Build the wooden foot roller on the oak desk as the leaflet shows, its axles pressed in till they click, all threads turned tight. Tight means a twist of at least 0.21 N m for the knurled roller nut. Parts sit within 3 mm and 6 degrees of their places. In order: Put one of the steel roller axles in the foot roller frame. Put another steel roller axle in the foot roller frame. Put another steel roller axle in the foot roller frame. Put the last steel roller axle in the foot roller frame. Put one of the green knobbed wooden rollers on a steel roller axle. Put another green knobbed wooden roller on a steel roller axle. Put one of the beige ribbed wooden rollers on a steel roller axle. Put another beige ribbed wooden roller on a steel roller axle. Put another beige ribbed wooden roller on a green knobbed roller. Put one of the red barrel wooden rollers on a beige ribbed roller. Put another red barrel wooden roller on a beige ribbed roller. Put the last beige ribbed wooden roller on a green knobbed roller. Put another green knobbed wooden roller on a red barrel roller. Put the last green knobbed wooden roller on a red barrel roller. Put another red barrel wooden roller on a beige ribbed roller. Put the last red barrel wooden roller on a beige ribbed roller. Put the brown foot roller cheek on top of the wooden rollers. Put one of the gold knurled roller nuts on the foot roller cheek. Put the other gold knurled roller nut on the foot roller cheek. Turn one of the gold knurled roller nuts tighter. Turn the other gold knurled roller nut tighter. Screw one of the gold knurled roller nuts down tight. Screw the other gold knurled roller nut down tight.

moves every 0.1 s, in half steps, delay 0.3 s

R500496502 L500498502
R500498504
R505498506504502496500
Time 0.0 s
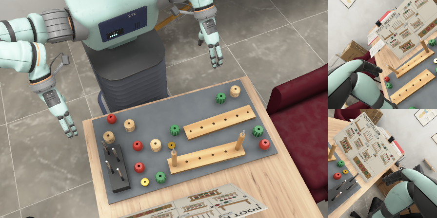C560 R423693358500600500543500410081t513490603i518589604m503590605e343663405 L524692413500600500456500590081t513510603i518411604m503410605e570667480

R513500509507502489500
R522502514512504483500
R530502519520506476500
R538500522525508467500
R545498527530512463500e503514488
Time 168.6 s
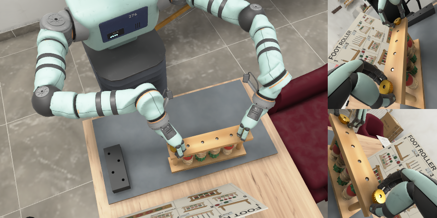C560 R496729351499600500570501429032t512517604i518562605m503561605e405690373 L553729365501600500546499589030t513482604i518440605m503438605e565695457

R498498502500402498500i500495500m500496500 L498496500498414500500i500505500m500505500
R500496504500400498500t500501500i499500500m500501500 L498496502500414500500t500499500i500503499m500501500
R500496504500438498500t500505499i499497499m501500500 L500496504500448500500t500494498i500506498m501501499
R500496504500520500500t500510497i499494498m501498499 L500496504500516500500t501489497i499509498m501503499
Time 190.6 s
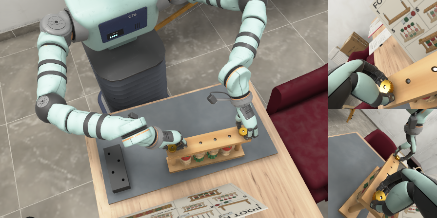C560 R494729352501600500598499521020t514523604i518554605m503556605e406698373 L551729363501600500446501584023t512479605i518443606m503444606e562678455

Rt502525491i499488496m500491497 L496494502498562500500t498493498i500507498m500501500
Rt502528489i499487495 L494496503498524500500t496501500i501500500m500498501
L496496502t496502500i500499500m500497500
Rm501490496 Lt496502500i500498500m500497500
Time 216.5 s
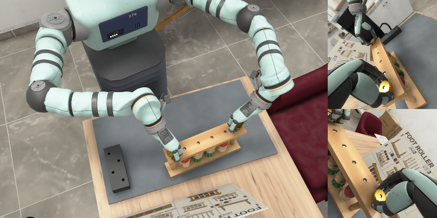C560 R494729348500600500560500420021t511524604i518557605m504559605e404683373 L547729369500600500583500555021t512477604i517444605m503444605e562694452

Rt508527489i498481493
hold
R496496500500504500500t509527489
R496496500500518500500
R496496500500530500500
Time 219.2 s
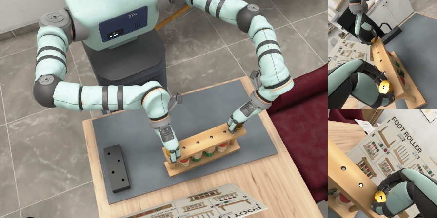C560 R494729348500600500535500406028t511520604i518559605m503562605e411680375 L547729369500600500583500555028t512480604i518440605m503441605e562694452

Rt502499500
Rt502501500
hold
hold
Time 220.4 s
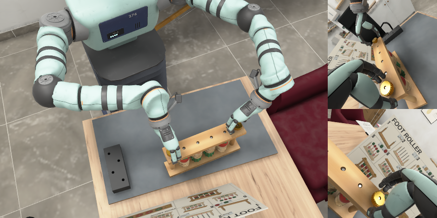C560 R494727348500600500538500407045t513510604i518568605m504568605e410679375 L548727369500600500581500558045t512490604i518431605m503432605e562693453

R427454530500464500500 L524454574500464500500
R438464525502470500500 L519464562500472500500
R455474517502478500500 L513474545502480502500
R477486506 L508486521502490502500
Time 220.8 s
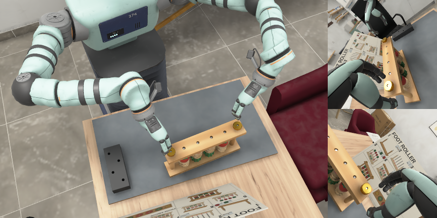C560 R484716351500600499558499418045t513510604i518568605m504568605e395675375 L551716380501600500565500576045t512490604i518431605m503432605e570686467

R492496503
L500498502500500500500
hold
hold
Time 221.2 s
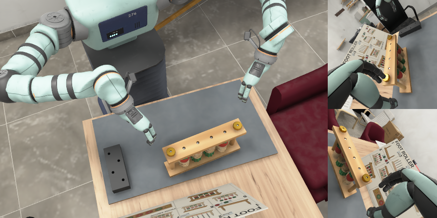C560 R474710355500600499571499429045t513510604i518568605m504568605e383675376 L554710390500600500552500585045t512490604i518431605m503432605e574682479

L496496502
hold
L498496500
L500496498
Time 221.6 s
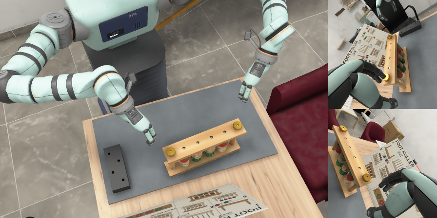C560 R474710355500600499570500429045t513510604i518568605m504568605e383675376 L554711390500600500552500585045t512490604i518431605m503432605e574682480

hold
hold
hold
hold
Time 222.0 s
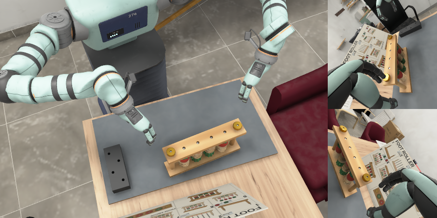C560 R474710355500600500570500429045t513510604i518568605m504568605e383675376 L554710389500600500552500585045t512490604i518431605m503432605e574682479

hold
hold
hold
hold
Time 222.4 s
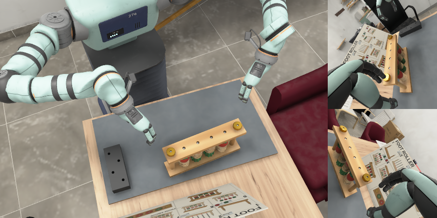C560 R474710355500600500570500429045t513510604i518568605m504568605e383675376 L554710389500600500552500585045t512490604i518431605m503432605e574682479

hold
hold
hold
hold
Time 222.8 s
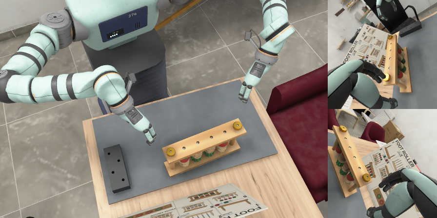C560 R474710355500600500570500429045t513510604i518568605m504568605e383675376 L554710389500600500552500585045t512490604i518431605m503432605e574682479

done
